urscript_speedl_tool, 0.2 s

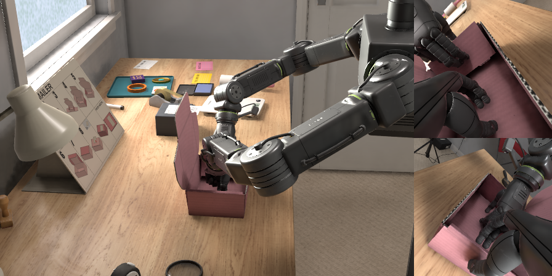R 44 786 1496, 0 100 2, -19 2 -98, 22, tips 13 17 104, 19 52 103, 5 53 102, -8 33 52, -17 33 47. L 24 823 1387, 0 100 -9, 3 -9 -100, 26, tips 12 -19 104, 20 -57 105, 5 -58 105, -8 -34 56, -18 -33 50. Base. Camera 1590, -1 43 90, 100 2 0

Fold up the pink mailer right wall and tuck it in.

speedl(in_tool([0.001, -0.020, 0.003, -0.06, 0.00, -0.02]), a=5) # right
rq_move(247) # right
set_thumb([-0.002, 0.013, -0.009]) # right
set_index([-0.003, -0.015, -0.001]) # right
set_middle([0.002, -0.013, 0.002]) # right
set_ring([0.000, 0.000, -0.006]) # right
set_little([-0.004, 0.000, -0.006]) # right
speedl(in_tool([0.000, 0.002, 0.000, 0.00, 0.00, 0.00]), a=5) # left
rq_move(144) # left
set_thumb([0.000, 0.000, 0.000]) # left
set_index([0.004, -0.006, 0.001]) # left
set_middle([0.000, 0.000, 0.000]) # left
set_ring([0.000, 0.000, 0.000]) # left
set_little([0.000, 0.000, 0.000]) # left
set_base([0.000, 0.000, 0.00])
